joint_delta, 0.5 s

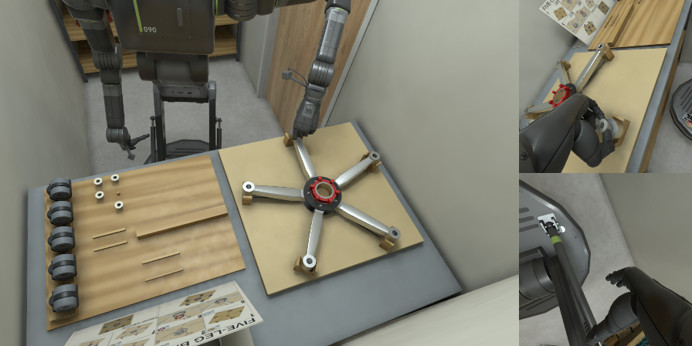R joints -21 5 -3 57 6 -66 60, -42 -210 488, -65 53 -54, 3 -69 -72, 96, tips 15 -12 123, 21 106 124, 4 106 125, -12 107 122, -28 104 102. L joints 80 112 -111 127 76 -35 -2, 229 432 908, -15 3 -99, -94 32 15, 3, tips 18 -33 106, 18 -58 108, 6 -45 62, -10 -42 56, -22 -42 51. Torso joints 364. Base. Camera 951 165 1776, -53 12 -84, 6 99 11

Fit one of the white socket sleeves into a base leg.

Rt500500500i500500500m500500500r500500500l500500500 L491551442490597668341497t500494496i501508496m500500500r500500500l500500500 B500500500
